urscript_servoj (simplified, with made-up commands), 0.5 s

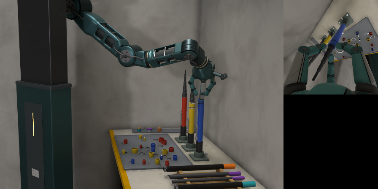R joints 81 48 57 52 -83 140, 304 -519 288, 37 22 -90, -84 51 -21, 32, tips 0 -23 153, 21 12 153, -21 12 152. Torso joints 734. Base. Camera -1062 -1232 548, 79 59 -17, 61 -80 1
servoj([1.4210, 0.8437, 0.9883, 0.9124, -1.4478, 2.4389])
rq_move(200)
set_thumb([0.000, -0.023, 0.153])
set_index([0.021, 0.012, 0.153])
set_middle([-0.021, 0.012, 0.152])
set_torso([0.734])
set_base([0.000, 0.000, 0.0000])

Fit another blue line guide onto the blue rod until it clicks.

servoj([1.4209, 0.8443, 0.9938, 0.9099, -1.4519, 2.4429])
rq_move(233)
set_thumb([0.000, -0.012, 0.153])
set_index([0.012, 0.007, 0.153])
set_middle([-0.013, 0.007, 0.153])
set_base([0.000, 0.000, 0.0003])
